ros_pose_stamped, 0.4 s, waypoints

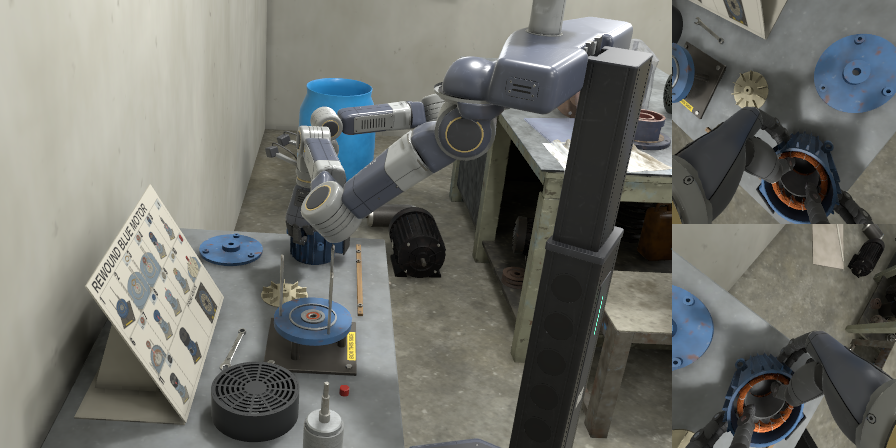R 534 -20 84, -29 48 -83, 44 -71 -56, 31, tips 15 25 124, 24 72 126, 6 70 125, -10 40 66, -21 39 60. L 510 64 86, 10 -54 -84, 11 -83 55, 20, tips 13 -28 124, 22 -61 124, 7 -66 125, -10 -43 56, -22 -42 51. Base. Camera -397 1468 898, 46 -78 -43, -85 -53 5
right_pose: {position: {x: 0.5344, y: -0.0204, z: 0.0842}, orientation: {x: -0.920, y: -0.262, z: 0.078, w: 0.280}}
right_gripper: {position: 0.0309}
right_thumb: {thumb_x: 0.0152, thumb_y: 0.0250, thumb_z: 0.1244}
right_index: {index_x: 0.0241, index_y: 0.0716, index_z: 0.1259}
right_middle: {middle_x: 0.0061, middle_y: 0.0701, middle_z: 0.1254}
right_ring: {ring_x: -0.0099, ring_y: 0.0402, ring_z: 0.0663}
right_little: {little_x: -0.0214, little_y: 0.0391, little_z: 0.0600}
left_pose: {position: {x: 0.5104, y: 0.0640, z: 0.0858}, orientation: {x: 0.956, y: 0.067, z: 0.034, w: 0.285}}
left_gripper: {position: 0.0200}
left_thumb: {thumb_x: 0.0134, thumb_y: -0.0282, thumb_z: 0.1236}
left_index: {index_x: 0.0218, index_y: -0.0609, index_z: 0.1242}
left_middle: {middle_x: 0.0070, middle_y: -0.0655, middle_z: 0.1251}
left_ring: {ring_x: -0.0102, ring_y: -0.0428, ring_z: 0.0561}
left_little: {little_x: -0.0216, little_y: -0.0419, little_z: 0.0511}
base: {forward: 0.0000, left: 0.0000, turn_left: 0.000}

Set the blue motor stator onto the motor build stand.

right_pose: {position: {x: 0.5339, y: -0.0194, z: 0.0842}, orientation: {x: -0.919, y: -0.263, z: 0.075, w: 0.284}}
right_gripper: {position: 0.0092}
right_thumb: {thumb_x: 0.0154, thumb_y: 0.0349, thumb_z: 0.1226}
right_index: {index_x: 0.0229, index_y: 0.0640, index_z: 0.1246}
right_middle: {middle_x: 0.0063, middle_y: 0.0636, middle_z: 0.1241}
right_ring: {ring_x: -0.0099, ring_y: 0.0402, ring_z: 0.0638}
right_little: {little_x: -0.0214, little_y: 0.0391, little_z: 0.0585}
left_pose: {position: {x: 0.5082, y: 0.0607, z: 0.0836}, orientation: {x: 0.949, y: 0.071, z: 0.028, w: 0.307}}
left_gripper: {position: 0.0047}
left_thumb: {thumb_x: 0.0239, thumb_y: -0.0752, thumb_z: 0.0966}
left_index: {index_x: 0.0201, index_y: -0.0407, index_z: 0.1154}
left_middle: {middle_x: 0.0049, middle_y: -0.0375, middle_z: 0.1111}
left_ring: {ring_x: -0.0107, ring_y: -0.0433, ring_z: 0.0564}
left_little: {little_x: -0.0212, little_y: -0.0420, little_z: 0.0511}
